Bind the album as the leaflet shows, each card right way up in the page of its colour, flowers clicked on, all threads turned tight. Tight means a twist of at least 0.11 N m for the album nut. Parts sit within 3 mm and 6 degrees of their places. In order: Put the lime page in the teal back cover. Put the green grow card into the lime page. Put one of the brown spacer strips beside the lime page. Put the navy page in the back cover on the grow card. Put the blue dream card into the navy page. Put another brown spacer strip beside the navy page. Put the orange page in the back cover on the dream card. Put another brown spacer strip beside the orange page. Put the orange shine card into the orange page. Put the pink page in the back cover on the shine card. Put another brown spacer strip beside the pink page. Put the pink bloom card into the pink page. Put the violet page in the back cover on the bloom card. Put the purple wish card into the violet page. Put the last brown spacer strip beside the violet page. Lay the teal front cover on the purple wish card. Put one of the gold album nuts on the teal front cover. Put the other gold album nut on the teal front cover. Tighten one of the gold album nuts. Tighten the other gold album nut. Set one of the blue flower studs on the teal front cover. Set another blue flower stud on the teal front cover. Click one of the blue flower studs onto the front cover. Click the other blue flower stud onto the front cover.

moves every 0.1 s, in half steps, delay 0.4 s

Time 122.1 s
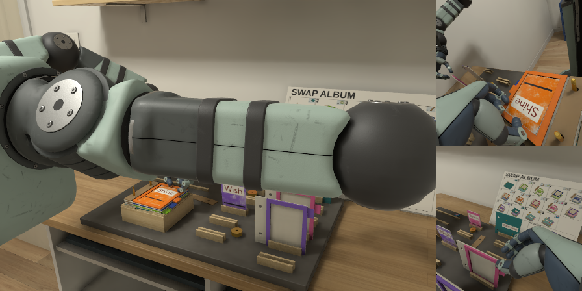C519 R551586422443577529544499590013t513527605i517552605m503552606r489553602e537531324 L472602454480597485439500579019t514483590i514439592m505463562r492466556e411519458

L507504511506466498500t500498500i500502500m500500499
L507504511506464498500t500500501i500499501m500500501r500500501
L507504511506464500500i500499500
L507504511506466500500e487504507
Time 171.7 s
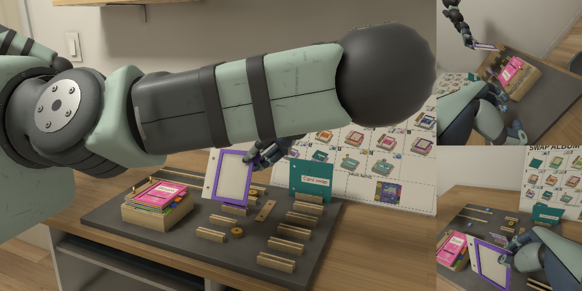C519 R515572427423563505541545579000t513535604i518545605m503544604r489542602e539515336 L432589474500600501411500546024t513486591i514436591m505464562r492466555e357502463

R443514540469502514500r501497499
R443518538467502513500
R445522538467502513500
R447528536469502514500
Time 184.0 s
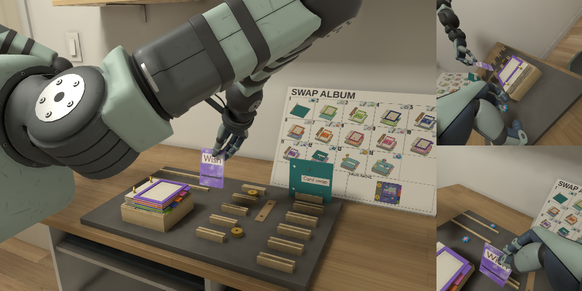C519 R498576452447584510542516589000t513534604i517544606m503543605r490542602e532498365 L432590475500600501411500546024t513486591i514436591m505464562r492466555e357502463

R457516507473498518500
R458516505472496520500
R458516505470496520500
R458516505471498518500
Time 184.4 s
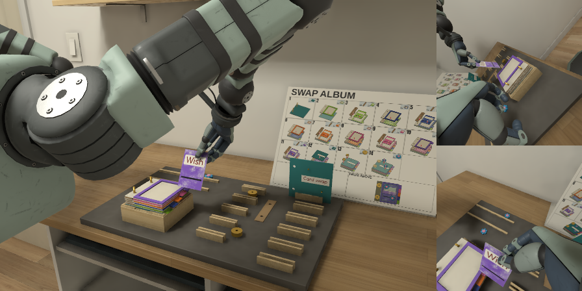C519 R488578453435576490536542583000t513534604i517544606m503543605r490542602e527497377 L432590475500600501411500546024t513486591i514436591m505464562r492466555e357502463

R461518505473498518500t501513495m500498499
R470520504475498516500
R484524501479500512500
R494518500487500509500
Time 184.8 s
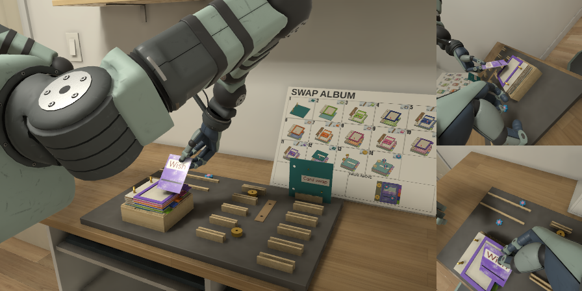C519 R478582455426561473527564572000t513534604i517544606m503543605r490542602e523501388 L432590475500600501411500546024t513486591i514436591m505464562r492466555e357502463

hold
R500500498
hold
hold
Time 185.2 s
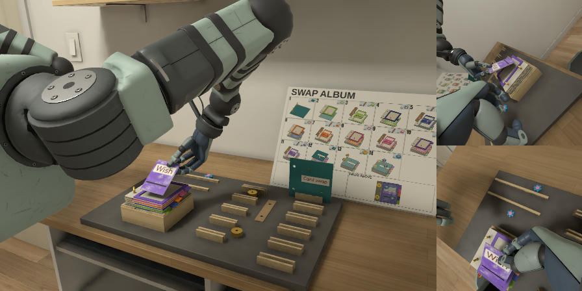C519 R471586456420545462517580558000t513534604i517544606m503544605r490542602e519507397 L432590475501600501411500546024t513486591i514436591m505464562r492466555e357502463

hold
hold
R502500496
hold
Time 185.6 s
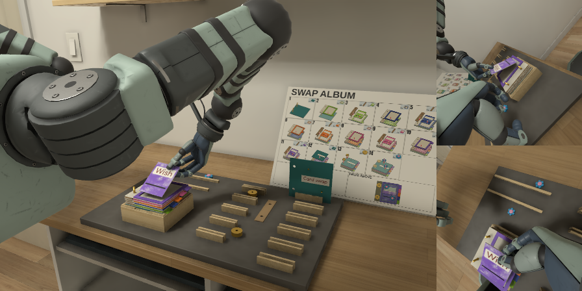C519 R471587456419543461516581556000t513534604i517544606m503544605r490542602e519509398 L432590475501600501411500546024t513486591i514436591m505464562r492466555e357502463

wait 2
R500502498498500502500
R500506498494502502500
R498510498494502502500
R498510498496502504500
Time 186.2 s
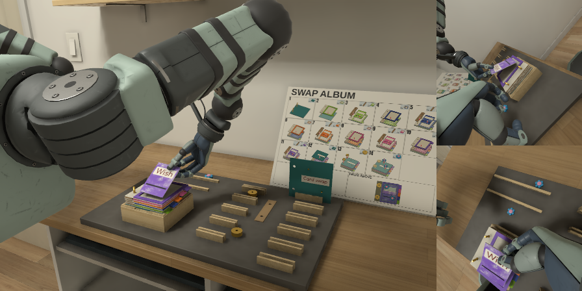C519 R472587455419543461516581556000t513534604i517544606m503544605r490542602e519509398 L432590475501600501411500546024t513486591i514436591m505464562r492466555e357502463

R500508498
R502506496498500500500
R502504494
R502502494498500498500
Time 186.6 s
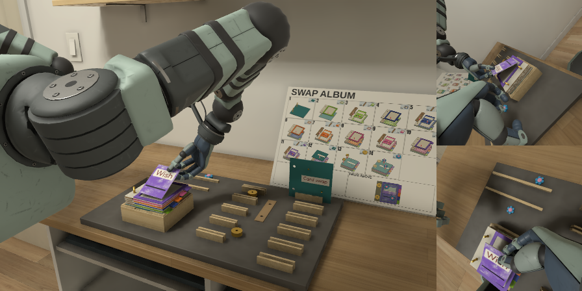C519 R471589456418541460515583553000t513534604i517544606m503544605r490542602e519510399 L432590475501600501411500546024t513486591i514436591m505464562r492466555e357502463

R502500496498502496500
R500500498498500494500
R498504498t500513495i500490496m500499500r499500500
R496508498498500498500
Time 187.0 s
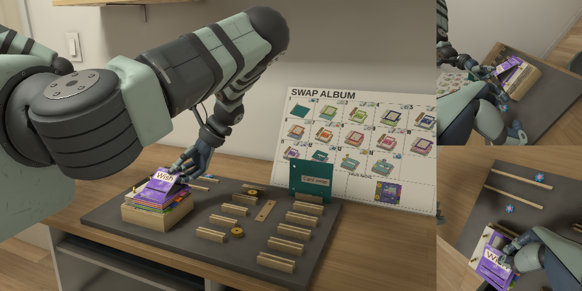C519 R472590455418540460515584552000t513534604i517544606m503544605r490542602e519511399 L432590475500600501411500546024t513486591i514436591m505464562r492466555e357502463

R496510500
R498508500500500498500
Ri498492496r501498499
R498500498
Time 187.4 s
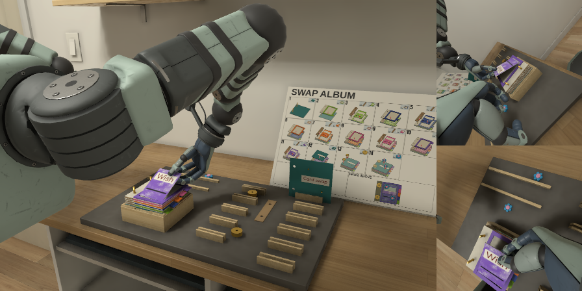C519 R472591455419542459518584551000t513534604i518543606m503544605r489543602e518511400 L432590475501600501411500546024t513486591i514436591m505464562r492466555e357502463

hold
Rt500512495i499490496
hold
hold
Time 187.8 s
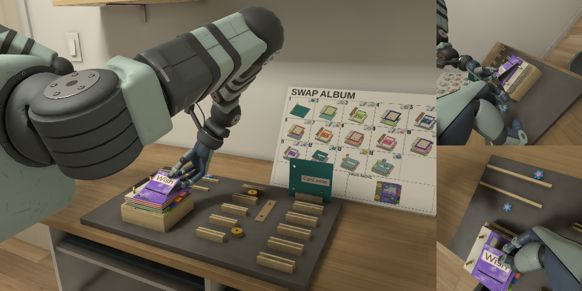C519 R471593455419542459519584550000t513534604i519544606m503544605r489543602e517511401 L432590475501600501411500546024t513486591i514436591m505464562r492466555e357502463

hold
R502496496502502498500
R504492496504504498500
R504494498502504496500
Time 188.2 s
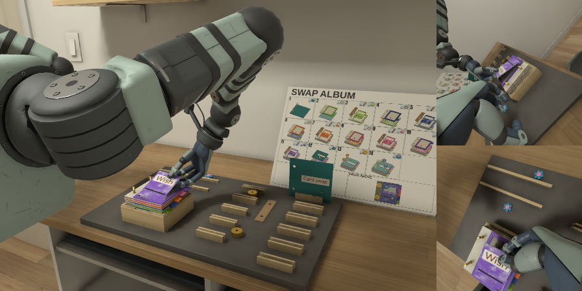C519 R471593455419542459519584550000t513535604i519544606m503544606r489543602e517511401 L432590475501600501411500546024t513486591i514436591m505464562r492466555e357502463

R502500498498502494500
R500502498497500492500
R498500498497500490500
R496500498497500490500
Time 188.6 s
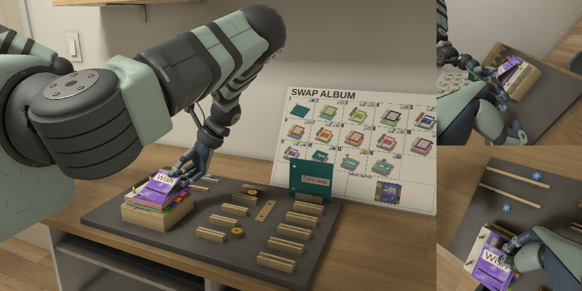C519 R472592455419544461520583551000t513534604i519544606m503544606r489543602e517511400 L432590475501600501411500546024t513486591i514436591m505464562r492466555e357502463

R496502498497500492500
R498500498
R498500496
hold
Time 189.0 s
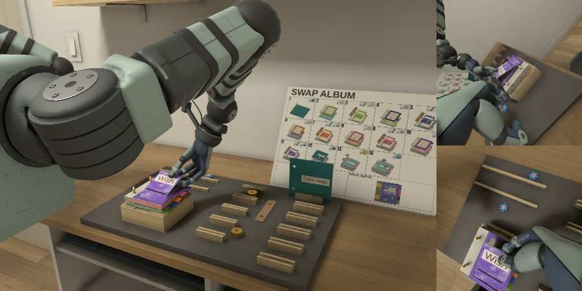C519 R472593455422548461526583549000t513534604i519544606m503544606r489543602e515509401 L432590475501600501411500546024t513486591i514436591m505464562r492466555e357502463

R498498496
Rm501497499
hold
R500500498t499509497i498492497m500498499
